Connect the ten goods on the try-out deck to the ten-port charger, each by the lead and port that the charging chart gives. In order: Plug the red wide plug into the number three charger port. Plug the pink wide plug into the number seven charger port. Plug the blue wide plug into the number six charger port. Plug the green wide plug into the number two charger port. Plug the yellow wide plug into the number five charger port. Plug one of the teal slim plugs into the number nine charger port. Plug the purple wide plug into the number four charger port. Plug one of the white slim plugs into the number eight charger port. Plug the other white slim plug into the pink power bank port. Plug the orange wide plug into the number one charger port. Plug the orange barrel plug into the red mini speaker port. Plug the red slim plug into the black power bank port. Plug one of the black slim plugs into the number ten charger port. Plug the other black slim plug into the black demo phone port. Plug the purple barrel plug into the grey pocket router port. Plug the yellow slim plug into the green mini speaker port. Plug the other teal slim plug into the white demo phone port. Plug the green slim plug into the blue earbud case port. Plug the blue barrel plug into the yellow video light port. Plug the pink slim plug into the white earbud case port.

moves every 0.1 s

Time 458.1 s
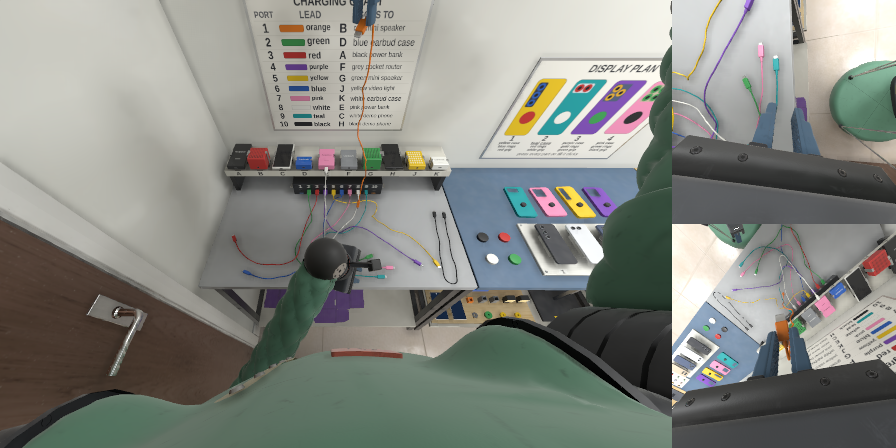C555 R511533383500600501413500550015e628512355 L516655319540589522471535411021e433684229 E491554

L515447534514515487500e509496549
L512444539517510488500e509494546
L510442543520504488500e510493541
L507441546521496486500e513494533
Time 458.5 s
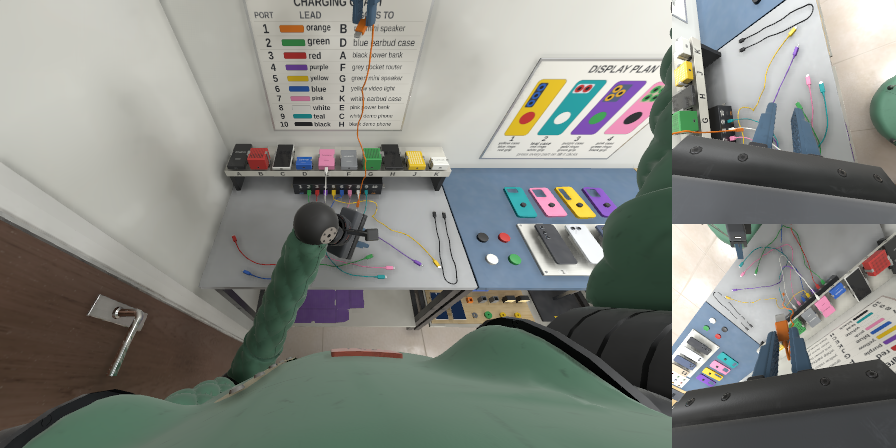C555 R511533383500600501413500550015e628512354 L521632336558574534466560428021e437682247 E491554

L504438548522490485500e518496524
L500436548523485482500e523497513
L498435543524484479500e527498502
L494431537525486476500e527500496
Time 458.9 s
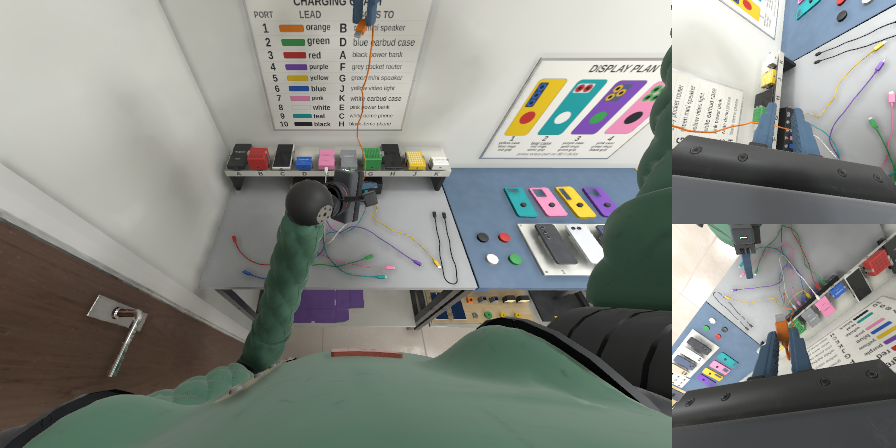C555 R511533383500600501413500550015e628512354 L522605356564542564496586448021e446681254 E491554

L491428530526489476500e523499497
L489426522528492478500e513498504
L487430515529495483500e502497514
L484432511528495489500e496495523
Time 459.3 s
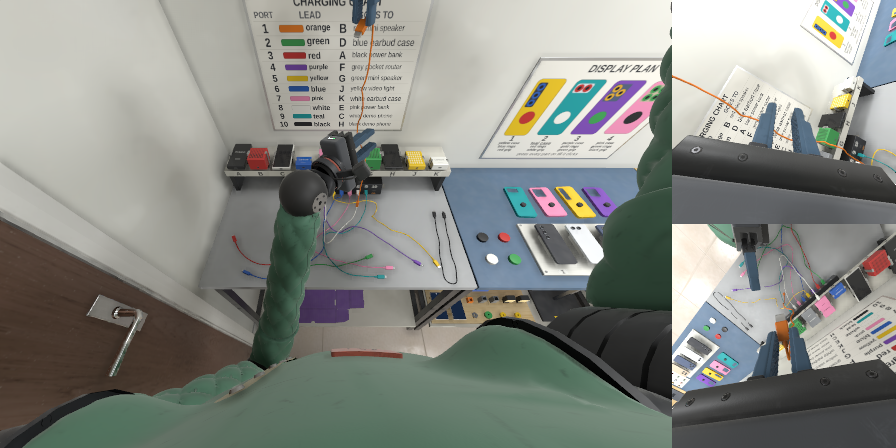C555 R511533383500600501413500550015e628512355 L518575366562494578527595486021e452680257 E491554

L483436509527494494500e493492529
L481442508525492498500e493491531
L479449507521490500500
L478451506519487502500
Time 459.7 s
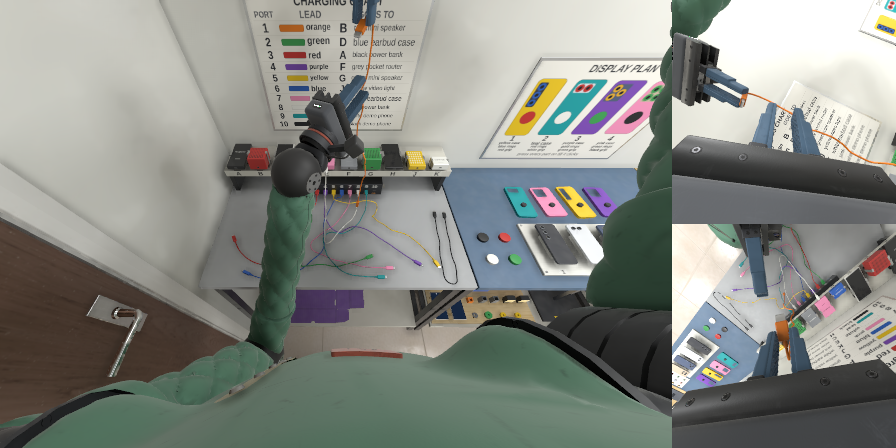C555 R511533383500600501413500550015e628512354 L511551370553465577530593522021e450676269 E491554

L479457505516486503500e491488530
L486473502510490502500e487492522
Le492497510
L498498498
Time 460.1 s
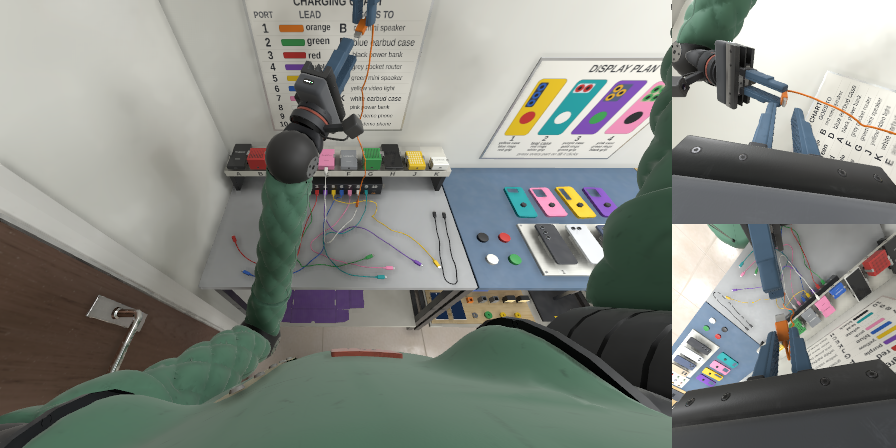C555 R511533382500600501413500550015e628512354 L505539372544455577522589540021e447673277 E491554

hold
hold
hold
L501496503501500500500
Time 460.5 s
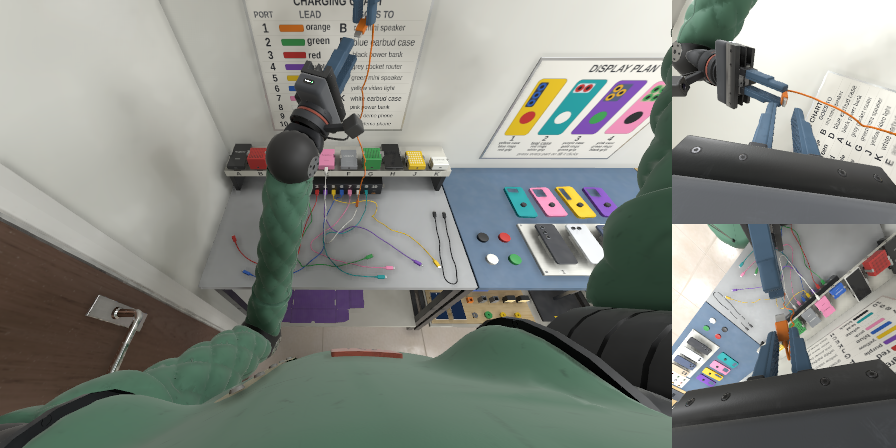C555 R511533382500600501413500550015e628512354 L505539372544454577522589540021e447673277 E491554

L504493507501500499500
L505492509
L506493509
L505493508
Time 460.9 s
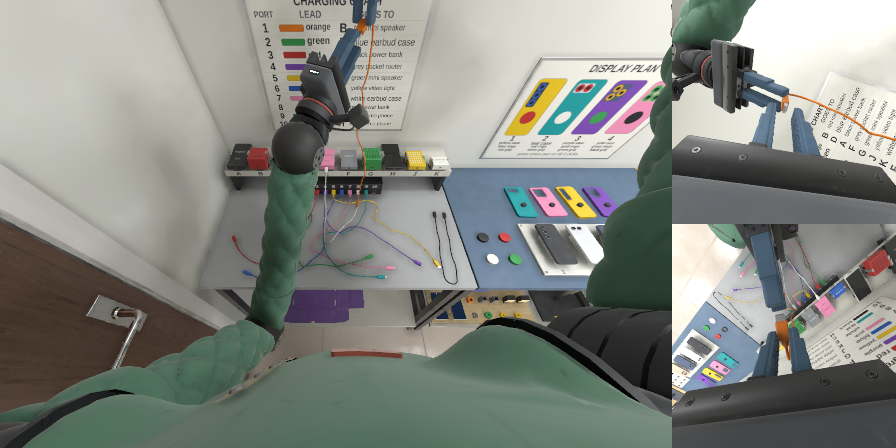C555 R511533382500600501413500550015e628512354 L508537376544453577523589540021e450671281 E491554

L503494506
L502495504
L501496503
L501496502
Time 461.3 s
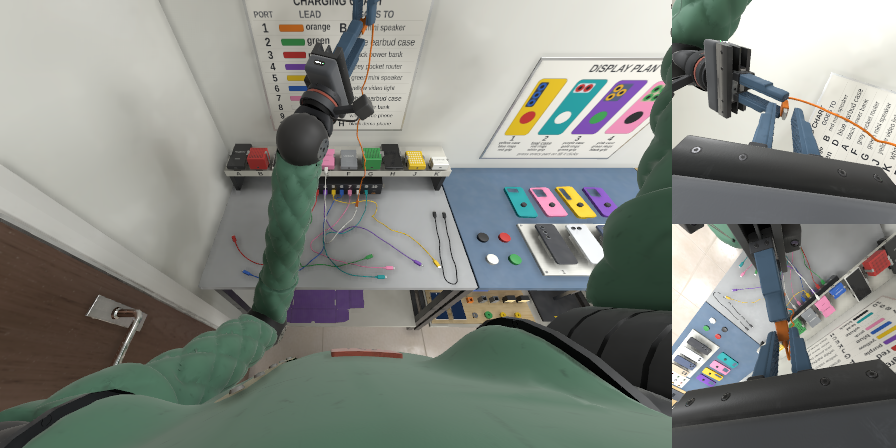C555 R511533382500600501413500550015e628512354 L509535379544453577523589540021e451669284 E491554

L501497501
hold
L499498499
L499498498500500500479
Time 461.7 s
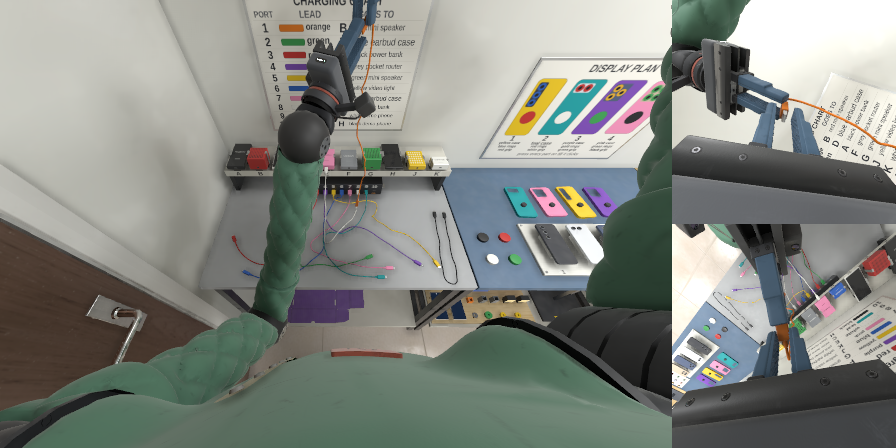C555 R511533382500600501413500550015e628512354 L510535380544454577523589540021e451669285 E491554

hold
hold
hold
hold
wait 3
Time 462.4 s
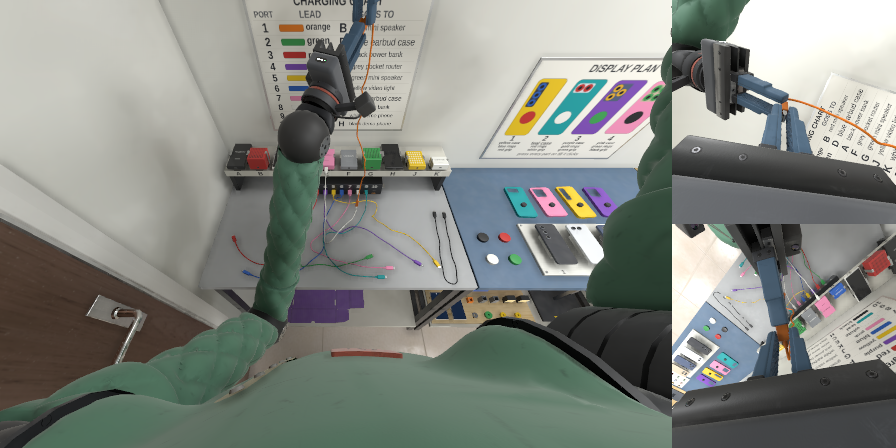C555 R511533382500600501413500550015e628512354 L510535380544454577523589540008e451669285 E491554

L498498498
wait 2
L498498498
hold
R499499498500500500514
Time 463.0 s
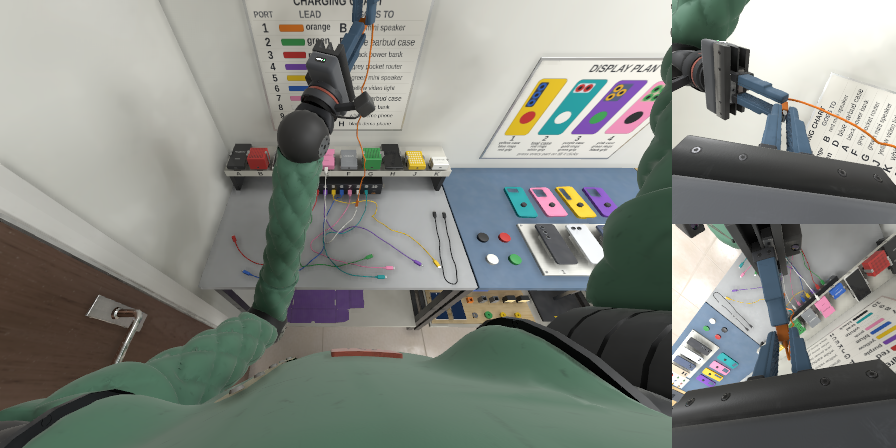C555 R511533382500600501413500550015e628512354 L510535380544454577523589540008e451669285 E491554

hold
hold
hold
L499498498499502497500
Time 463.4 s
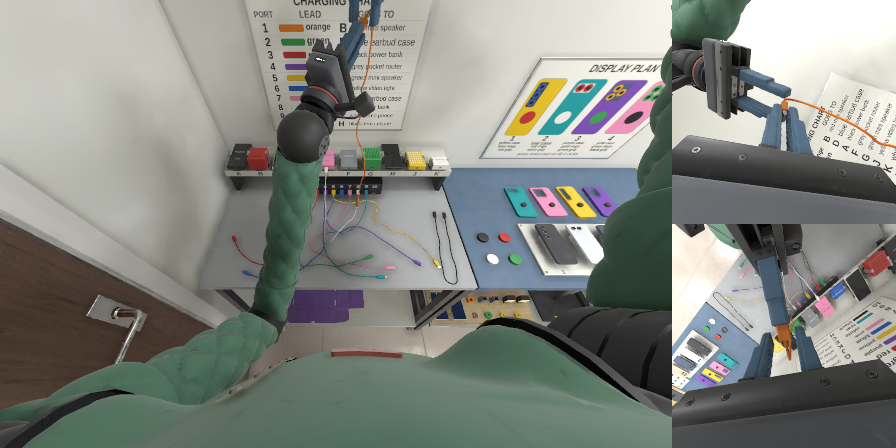C555 R511533382500600500413500550029e628512354 L509535380544454577523589540008e451669285 E491554

L499498498491510483500e500499501
L499499498482519468500e499499502
L499499498477524461500e498499502
L499499499476525460500e499499502
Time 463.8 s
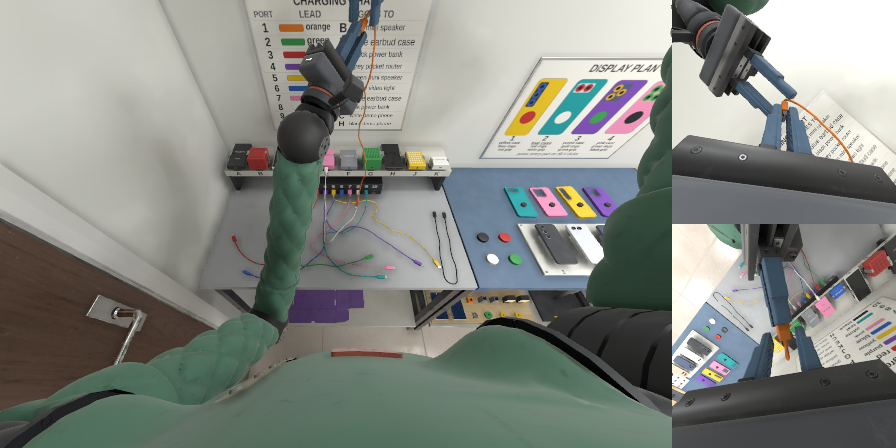C555 R511533382500600500413500550029e628512354 L509535379544453577562577512008e452669285 E491554

L499498499476525459500e498499502
L499499498476525459500e498499502
L499498498477524459500e498499502
L499498498476525459500e497499503
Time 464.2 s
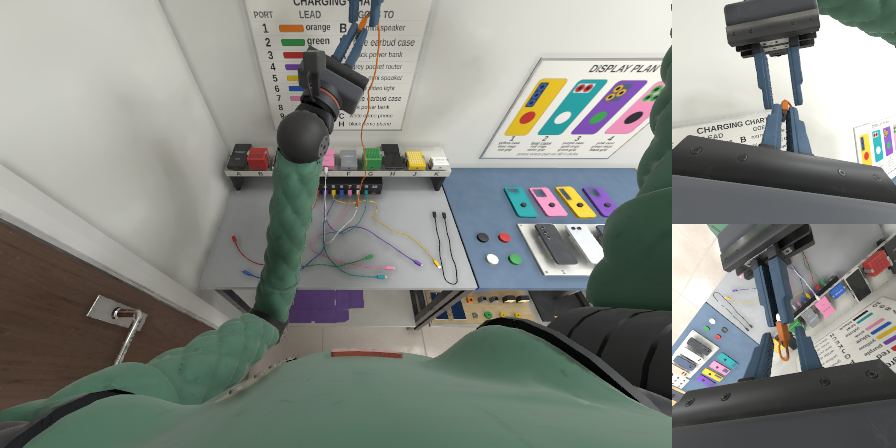C555 R511533382500600500413500550029e628512354 L509535380543454577590525464008e452669285 E491554

L499499498476525459500e497499503
L499499498477524459500e497499503
L499498499476525458500e497499503
L499498499476525458500e497499503
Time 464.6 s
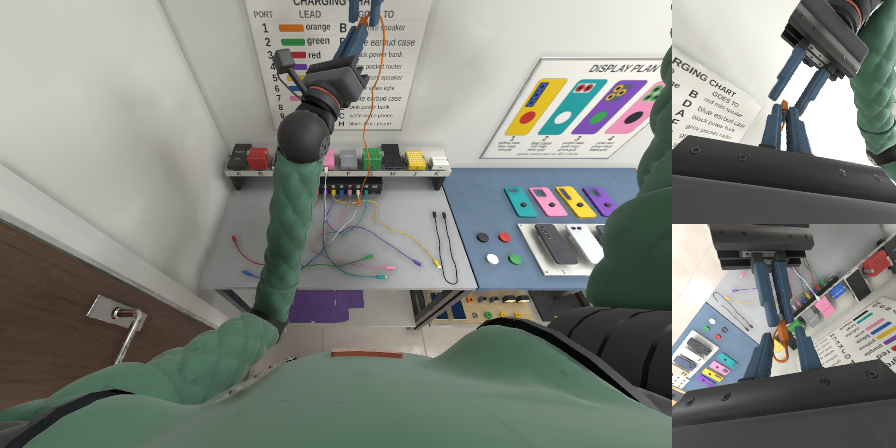C555 R511533382500600500413500550029e628512354 L509535380544454577565456438008e452669285 E491554

L499498498477524460500e504500500
L499499498477524460500e506500499
L499499498477525459500e502500500
R499498498500500500471 L499499498478523462500e498499502
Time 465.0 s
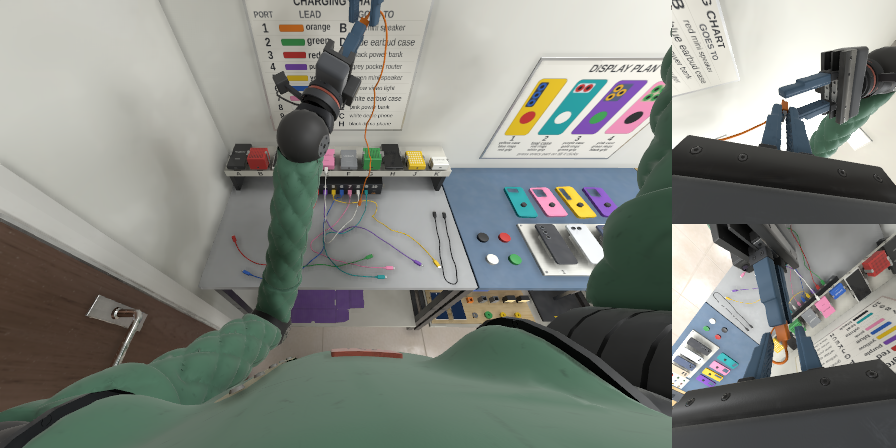C555 R511533382500600500413500550029e628512354 L509535380544454577502415448008e454669284 E491554

L498498498486514476500e498499502
L498498498495506490500
hold
hold
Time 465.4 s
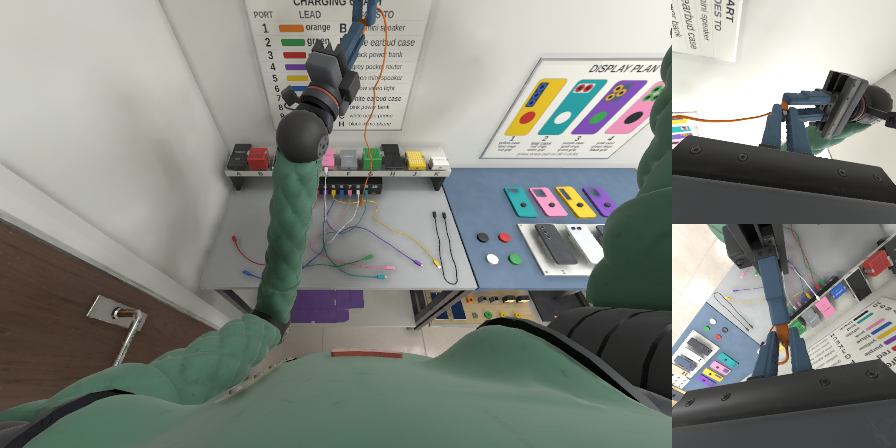C555 R511533382500600500413500550015e628512354 L509535380544454577477411460008e453669284 E491554

L500498498500500500500
hold
hold
hold
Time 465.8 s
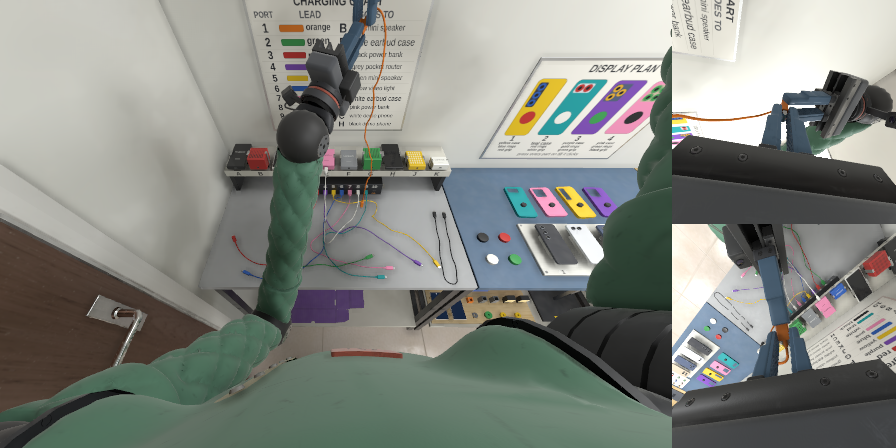C555 R511533382500600500413500550015e628512354 L509535379544454577477411460008e454669284 E491554

R498499499 L499498498500500500513
hold
R498499499501500500500
hold
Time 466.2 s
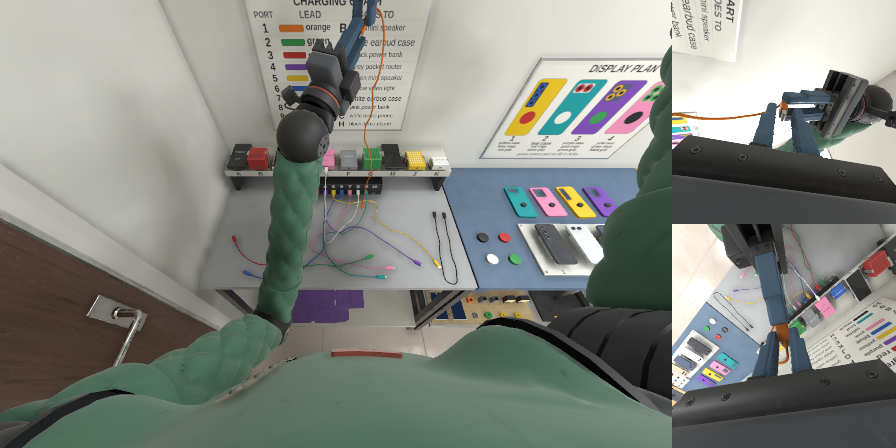C555 R511533382500600500413500550015e628512354 L509535379544454578478411460021e454669284 E491554

R499498498 L499499498
L496502494
L492506487
L487510478
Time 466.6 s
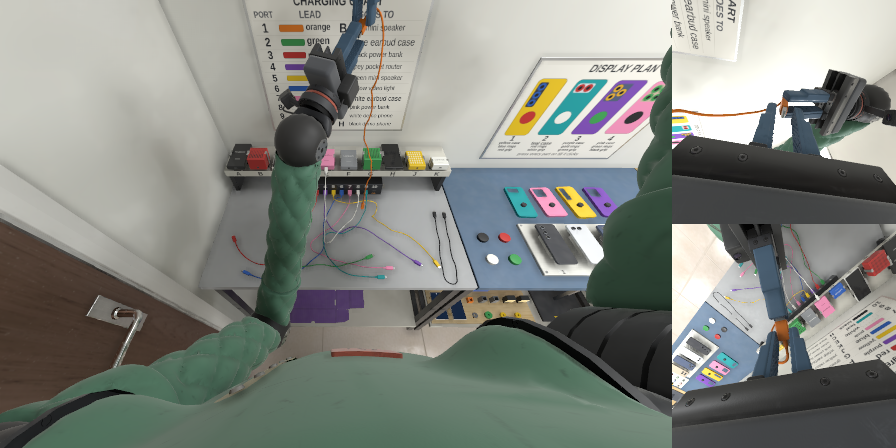C555 R511533382500600501413500550015e628512354 L508536377544454577478411460021e453670281 E491554

L484513472
L488510479
hold
hold
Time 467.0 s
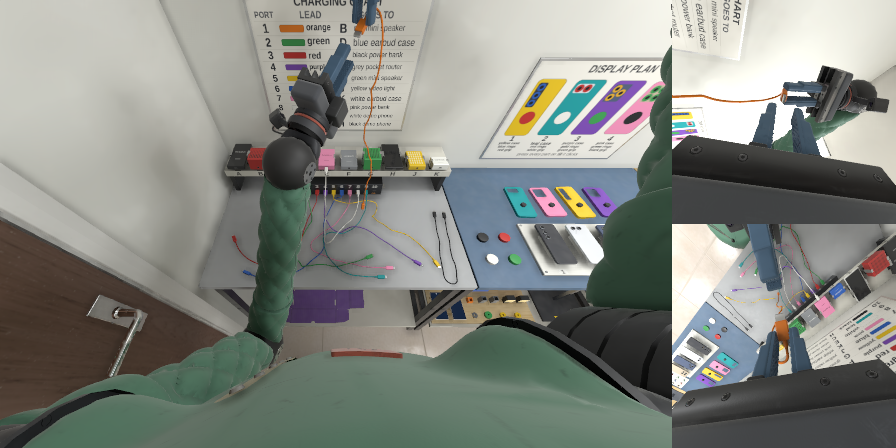C555 R511533382500600501413500550015e628512354 L504541370544454577478411460021e449675274 E491554

hold
hold
hold
hold
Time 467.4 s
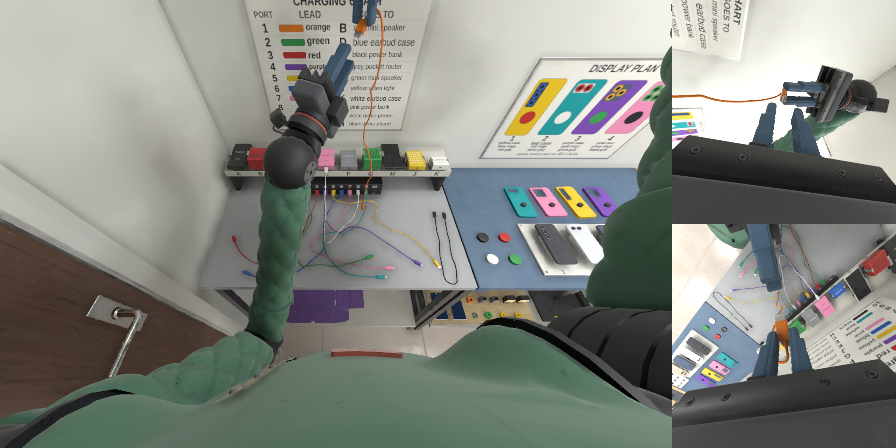C555 R511533383500600501413500550015e628512354 L504541370544454577478411460021e449674273 E491554

R498498496
hold
hold
hold
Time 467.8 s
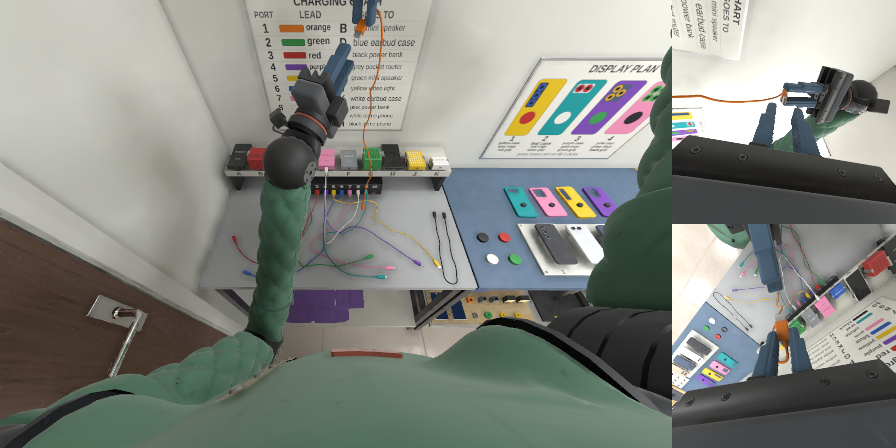C555 R511533382500600501413500550015e628512354 L504541370544454577478411460021e449674274 E491554

L502516501497497500500e500505489
L506534502494494501500e500509477
L509545502491493505500e503510470
L511550501488493509500e507508470
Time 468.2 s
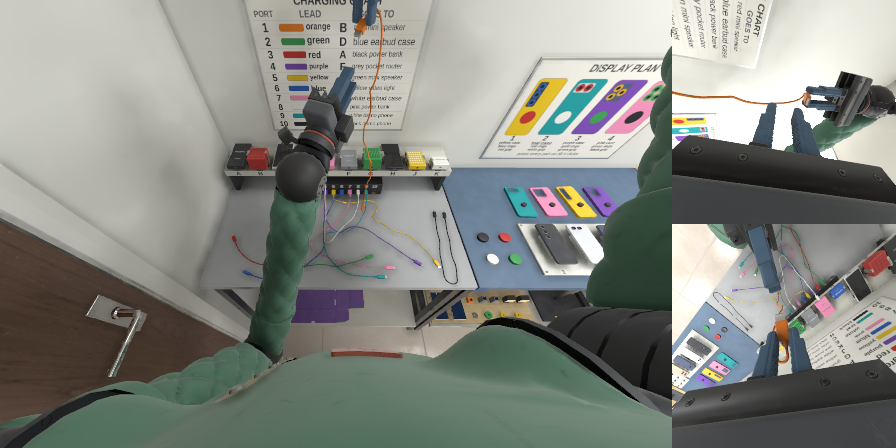C555 R511533382500600501413500550015e628512354 L507553371540462584483407466021e450678264 E491554

L512556500485494513500
L511563498482494517500
L509566494480495520500e495505482
L507571490479496522500e494504483
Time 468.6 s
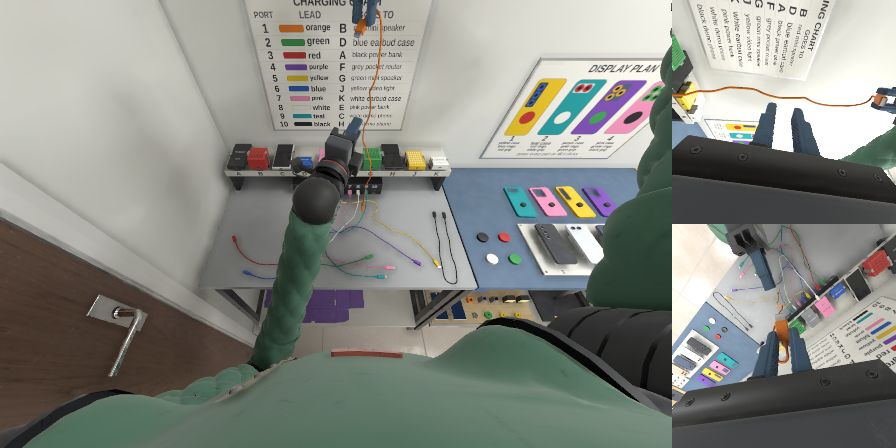C555 R511533382500600501413500550015e628512354 L512579371537493593508401490021e450681253 E491554

L503571484478498524500e497504482
L502573477476500525500e495503484
L499570470476503524500e487502490
L497568465476505523500e483503492
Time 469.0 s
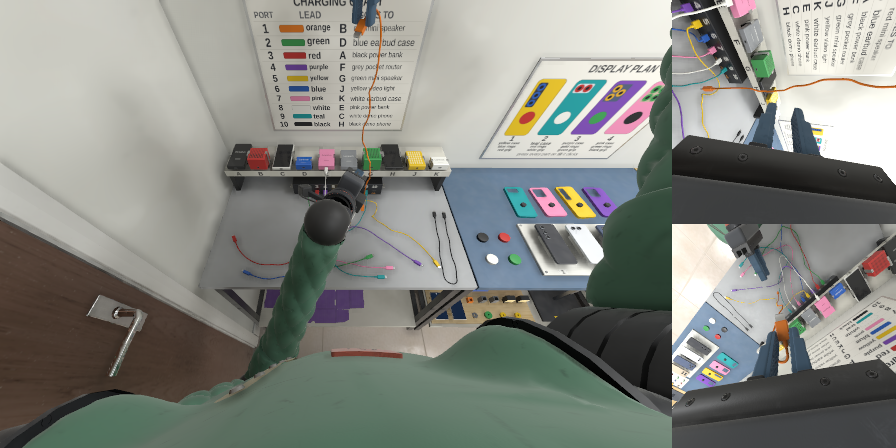C555 R511533382500600501413500550015e628512354 L513611362532536588542412522021e447683243 E491554

L494565461476506522500e483502492
L492563456476507521500e483501491
L491558453476508518500e484502487
L490554452478508515500e487502484
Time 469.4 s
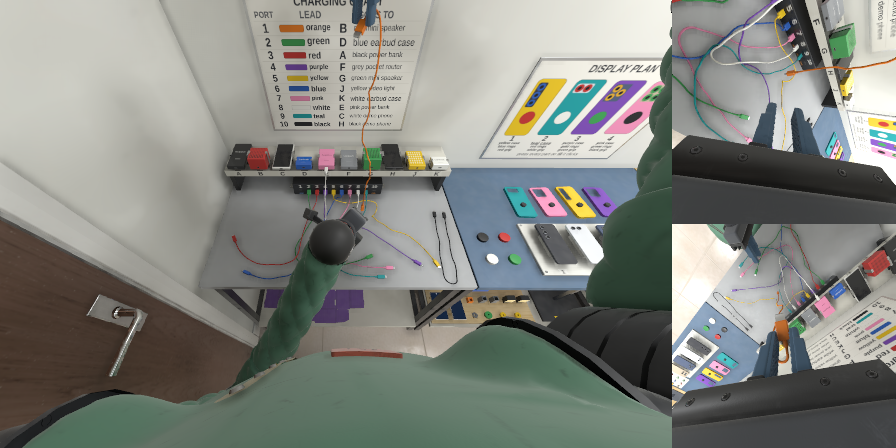C555 R511533383500600501413500550015e628512355 L510638344523571566568439542021e438684237 E491554

L491549452480507512500e488501478
L491546454481505508500e490501474
L492541460484501504500e493500468
L492541463488497501500e494500462
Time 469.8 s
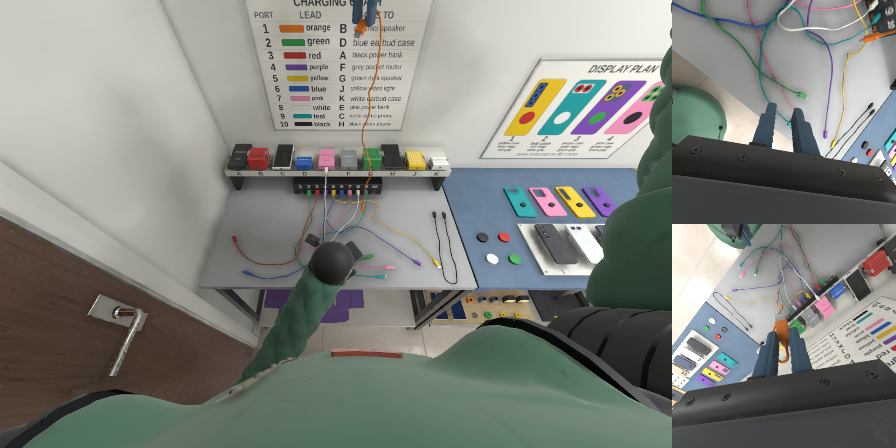C555 R511533383500600501413500550015e628512355 L507658326517589543577461550021e433684224 E491554

L494537469492493498500e495498457
L495533475495491496500e497497459
L497519486497494497500e500497476
Le502500494
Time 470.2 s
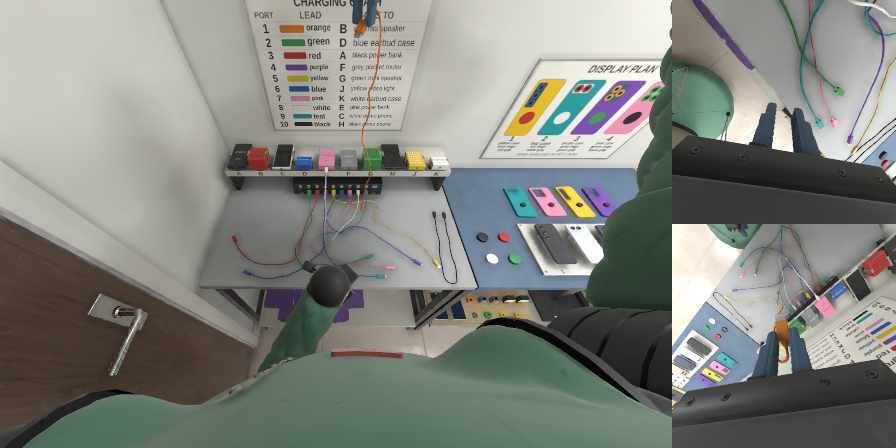C555 R511533383500600501413500550015e628512355 L505672316516592537570463561021e431683207 E491554

hold
hold
hold
hold
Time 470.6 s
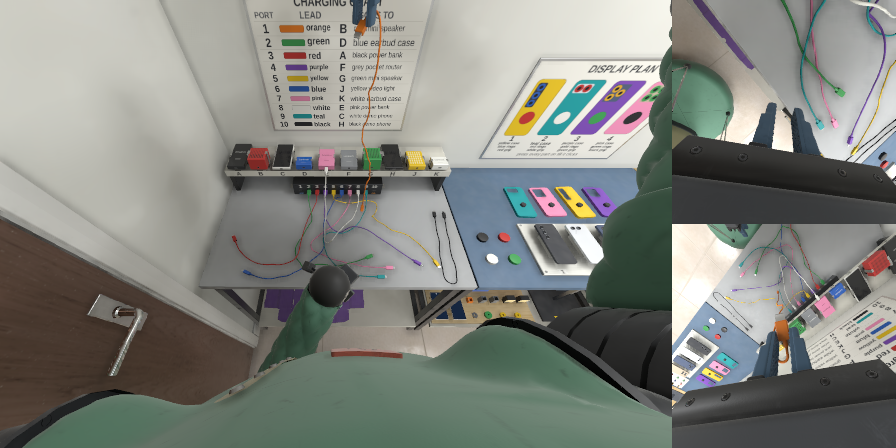C555 R511533383500600501413500550015e628512355 L505672316516592537570463561021e431683207 E491554

R493485494500503500500e495488499
R488473492500509500500e491468494 L499499498
R482464491499521501500e487462493
R479465490499532502500e484469496
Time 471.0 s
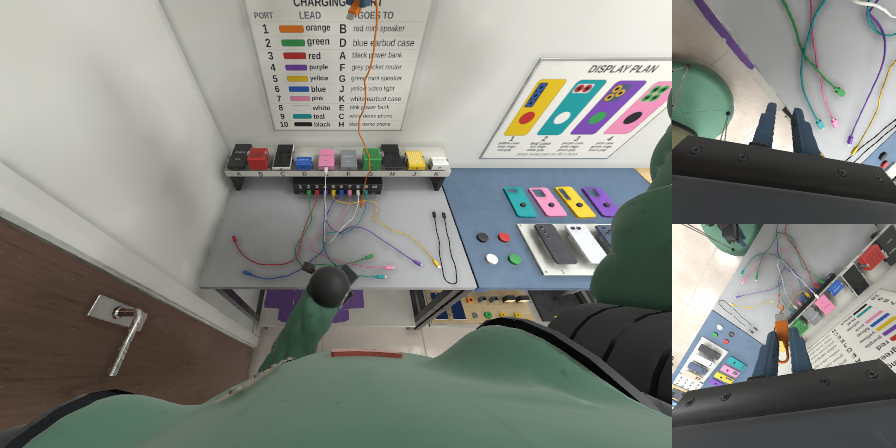C555 R507525381499600500422500562015e625501353 L505672316516592537570463561021e431683206 E491554

R478471493498537502500e484476498
R478480496498538502500e484479499
R475489496499539502500e483481500
R469494494500539503500e480482501
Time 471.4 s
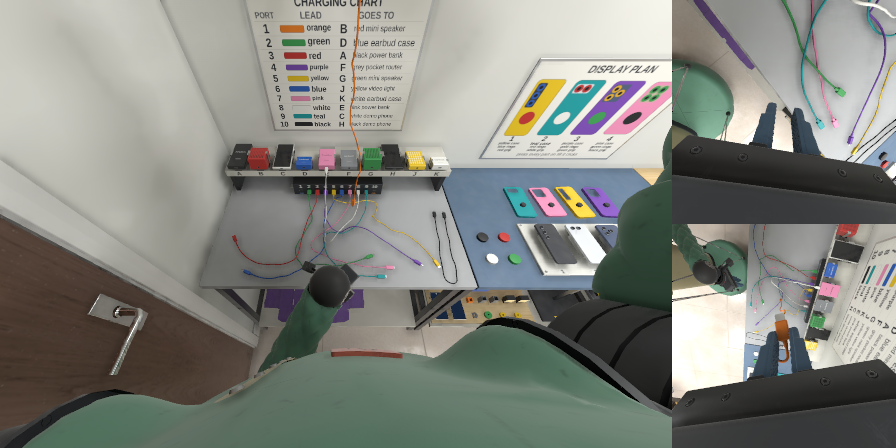C555 R498516379496600499466500594015e618491351 L505672316516592537570463561021e432683207 E491554

R464498492500539503500e477482502
R461500492500539503500e474481502
R460502495500539503500
R460504499501539503500e470489507
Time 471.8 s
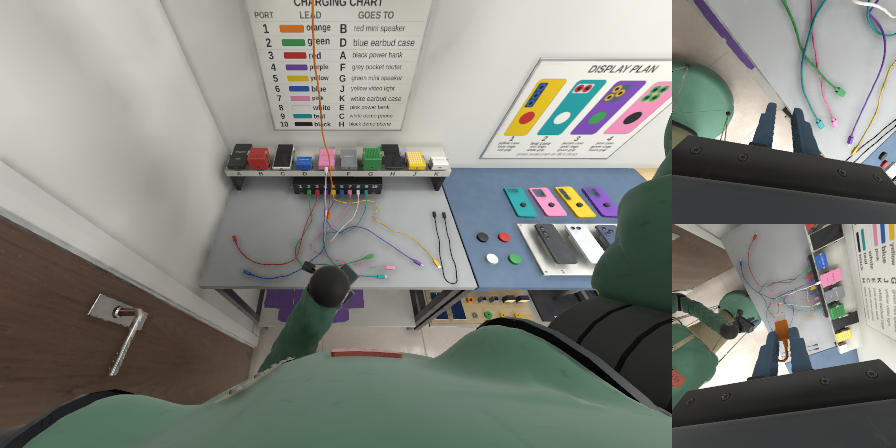C555 R482516377492600502524500597015e607481352 L505672316516592537570463561021e432683207 E491554

R462506503501538503500
R463508505502538503500
R463509506502539502500e464483501
R464511507502538502500e462482500
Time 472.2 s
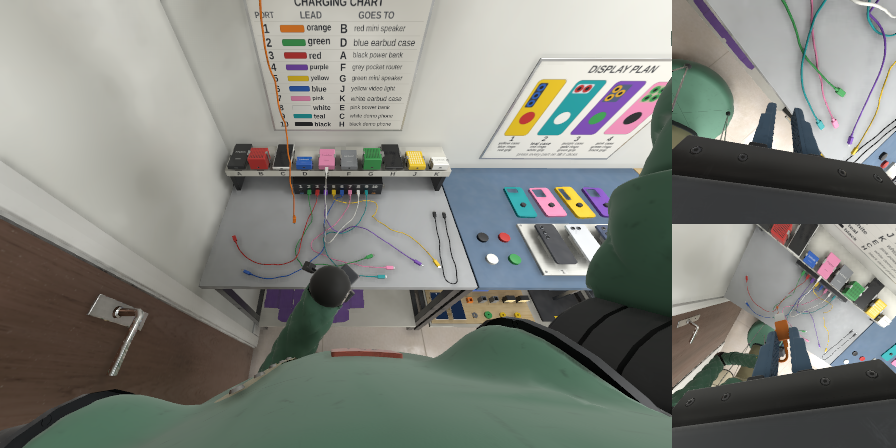C555 R467520379492599509572500569015e594475352 L505672316516592537570463561021e432683207 E491554

R463514509503539502500e458483500
R463517511503538501500e455486501
R462520513503536501500e451490502
R462520515503532501500e450495504
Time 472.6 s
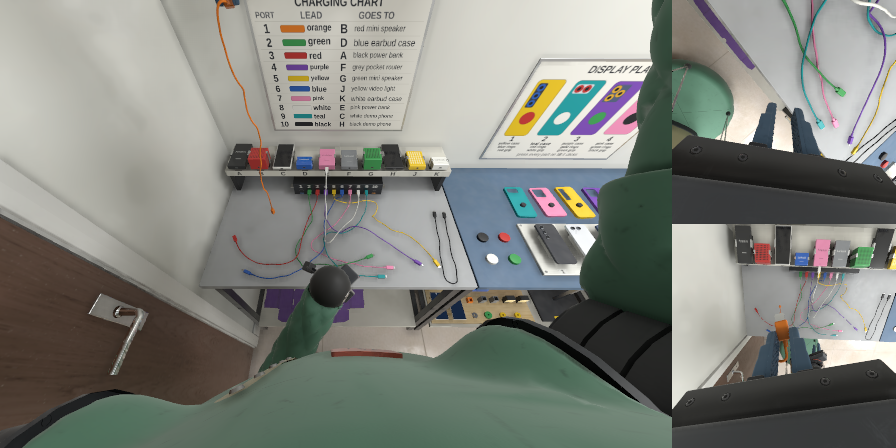C555 R451528385497599515598499520015e576468352 L505672316516592537570463561021e432683207 E491554

R465518515502521501500e454502507
R470514513501509500500e463508509
R476507511e470509508
R480501509
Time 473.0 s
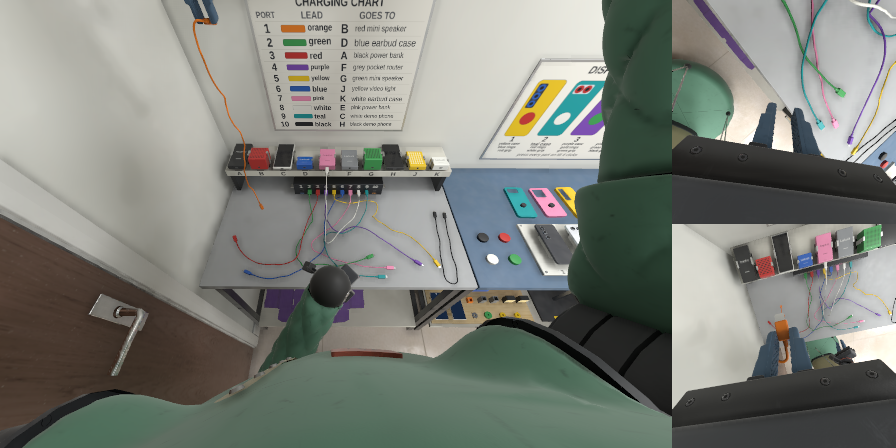C555 R438534391501599517600499500015e561468353 L506672316516592537570463561021e433683207 E491554

R481498508
R482498509
R484499508
R488499506
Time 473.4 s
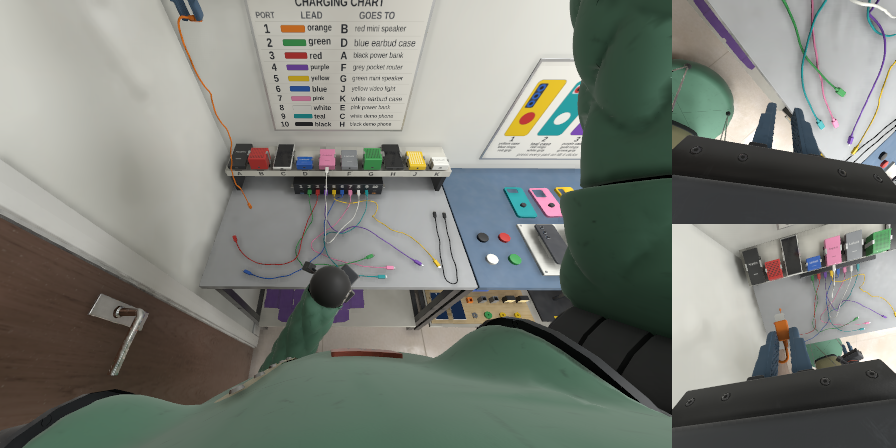C555 R430534395501599517600499501015e552471355 L506672316516592537570463561021e433683207 E491554

R494499503
hold
hold
hold
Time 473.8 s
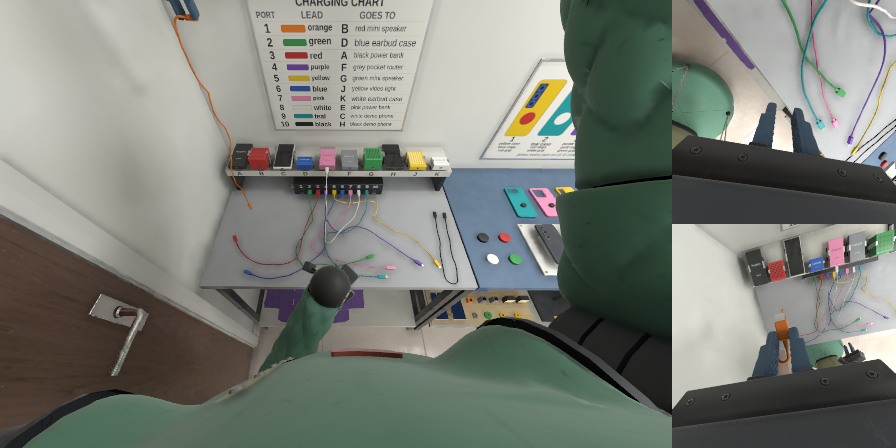C555 R428534396500599517600499501015e550471355 L506672316516592537570463561021e433683207 E491554

hold
hold
R502499500
R503499500
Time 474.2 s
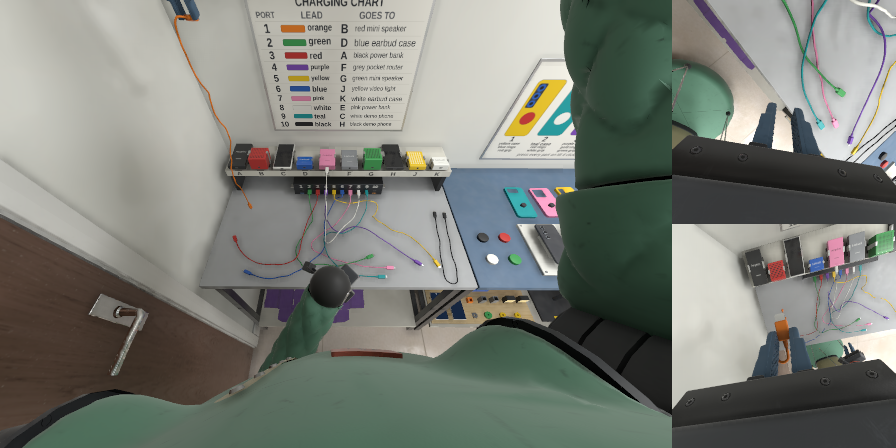C555 R429534396500599517600499501015e550471355 L506672316516592537570463561021e433683207 E491554

hold
hold
hold
hold
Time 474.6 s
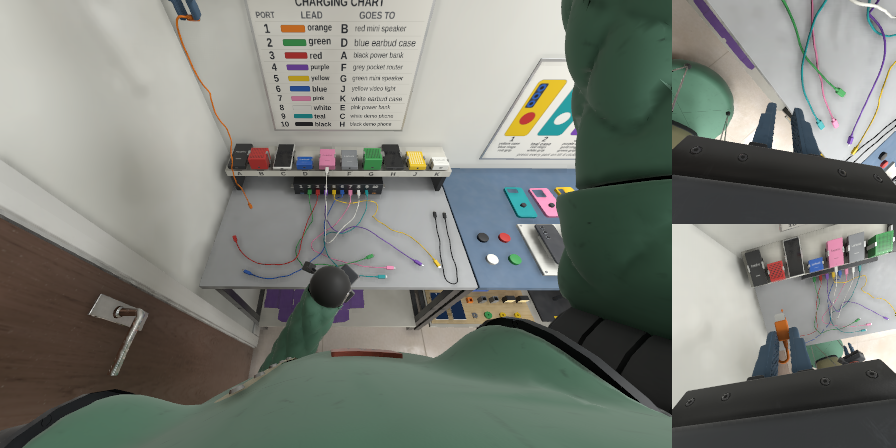C555 R429535396500599517600499501015e551471355 L506672316516592537570463561021e433683207 E491554

R499515495e496507504
R498533491e495512507
R498544484e496515510
R500546477e498514510
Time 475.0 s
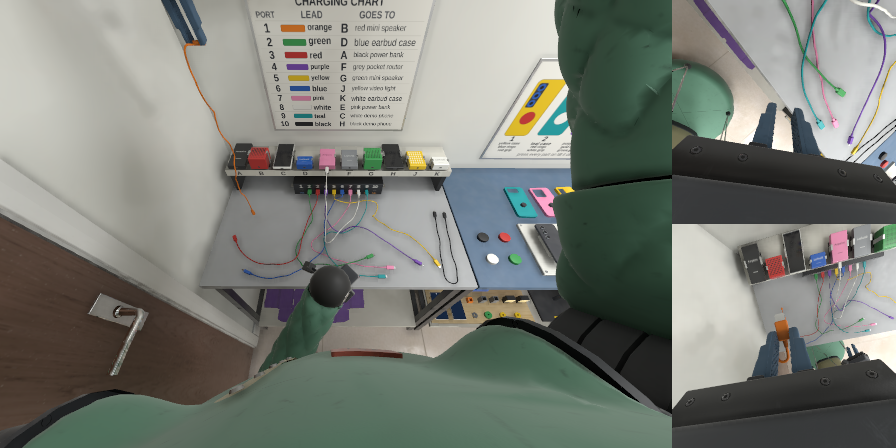C555 R428547393501599517600499501015e550474357 L506672316516592537570463561021e433683207 E491554

R502545471e498512508
R505543467e499512507
R509542466e502511507
R514542468e504511507
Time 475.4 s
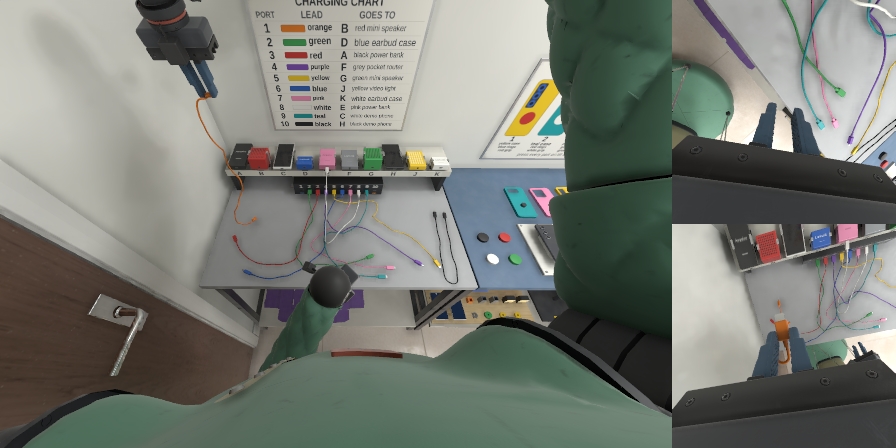C555 R430566380501598517600499501015e551477359 L506672316516592537570463561021e433683207 E491554

R520541471e508510507
R525540473501500500500
R528539476502500500500
R530540479503500500500
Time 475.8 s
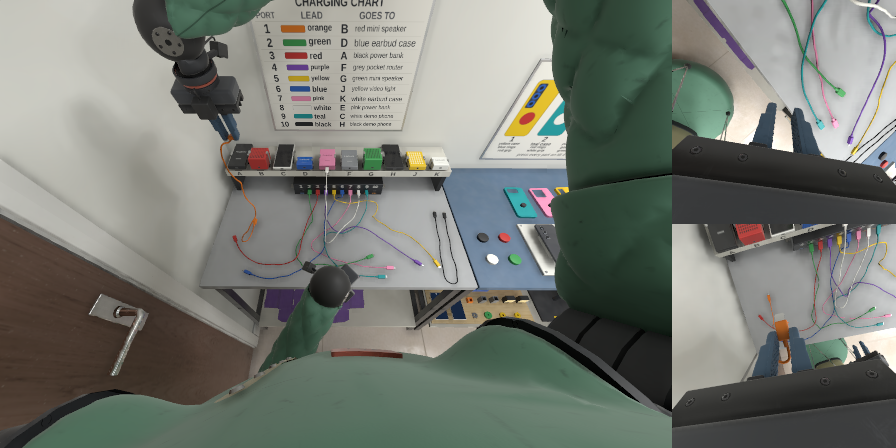C555 R440585369500598519600499501015e555479361 L506672316516592537570463561021e433683207 E491554

R531540486503500500500e510509505
R534542491504500500500e510509505
R534541500505500500500e511512507
R534540507506500500500e512515509
